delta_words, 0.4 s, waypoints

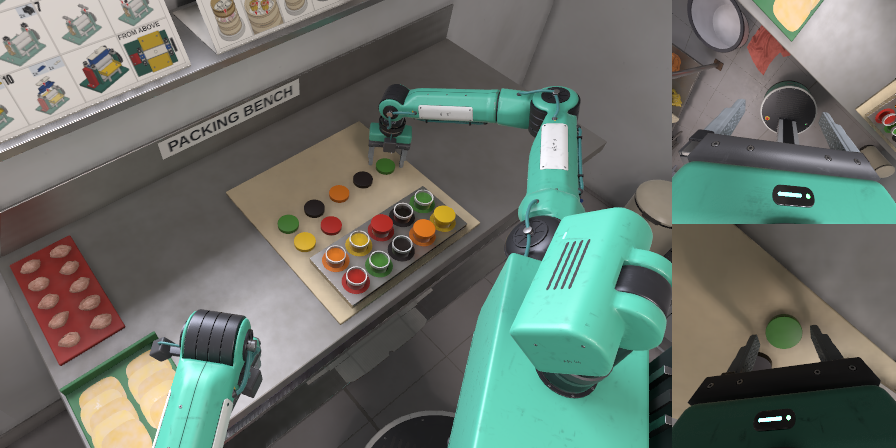R 172 1047 1020, 0 100 -1, 100 0 -9, 75. L -133 822 277, 0 100 0, 35 0 94, 110. Base. Camera 1083, 2 80 60, 100 -3 0

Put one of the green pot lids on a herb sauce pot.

R down 12 away 1 L left 1 away 1 tipaway 0 B500500500
